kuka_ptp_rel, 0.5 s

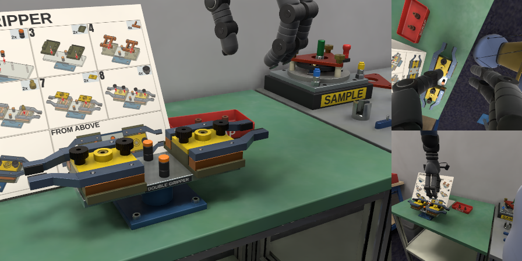R joints 137 21 -106 121 -69 37 9, 557 11 241, 1 -1 -100, -100 -4 -1, 60, tips 0 -42 177, 15 40 178, -15 40 178. Torso joints 542. Camera 179 495 362, 66 -65 -38, -70 -71 0

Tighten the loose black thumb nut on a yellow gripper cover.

PTP_REL {A1 0.91, A2 0.24, A3 0.82, A4 0.67, A5 -0.05, A6 0.94, A7 -3.48}
GRIP(59.7)
